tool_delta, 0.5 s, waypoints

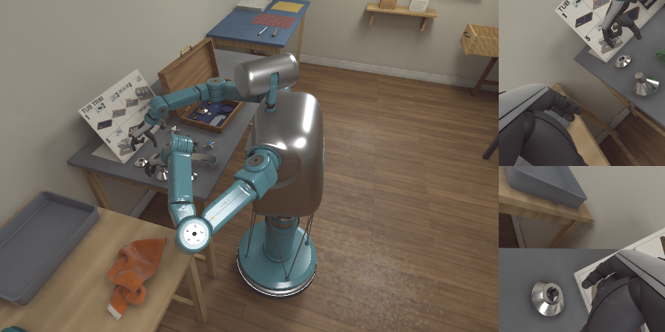R -478 929 1084, 1 100 0, -96 0 -29, 55, tips 15 -1 124, 15 94 125, 6 43 74. L -299 802 770, 0 100 0, 92 0 -40, 96, tips 15 12 123, 21 -106 124, 4 -106 125. Base. Camera 1824, 1 69 72, 100 -1 0

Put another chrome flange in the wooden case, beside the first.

R527528509499500500501t500500500i500500500m500500500 L499500500501500499500 B500500500
